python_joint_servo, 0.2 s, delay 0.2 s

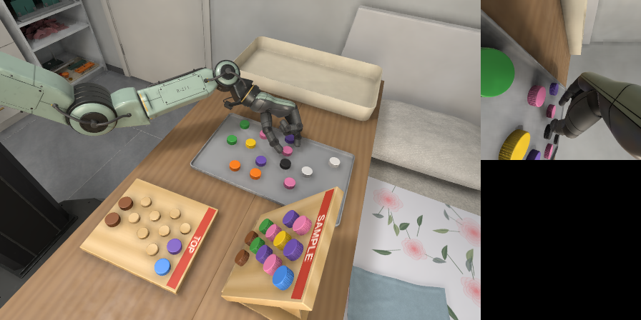R joints -48 40 59 -50 -58 -6, 719 444 35, 60 -53 -60, 68 73 4, 23, tips 19 27 149, 20 86 150, 8 52 89, -13 49 80. Torso joints 492. Base. Camera 768 -104 574, -21 61 -76, 92 39 5
arm.servo_j([-0.832, 0.695, 1.031, -0.867, -1.011, -0.100])
arm.gripper.move(0.023)
arm.move_thumb(0.019, 0.027, 0.149)
arm.move_index(0.020, 0.086, 0.150)
arm.move_middle(0.008, 0.052, 0.089)
arm.move_ring(-0.013, 0.049, 0.080)
torso.move(0.492)
base.move(0.000, 0.000, 0.000)

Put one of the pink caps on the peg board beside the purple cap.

arm.servo_j([-0.834, 0.693, 0.993, -0.888, -0.985, -0.061])
arm.gripper.move(0.014)
arm.move_thumb(0.019, 0.032, 0.149)
arm.move_index(0.020, 0.080, 0.150)
arm.move_middle(0.008, 0.053, 0.089)
arm.move_ring(-0.013, 0.049, 0.079)
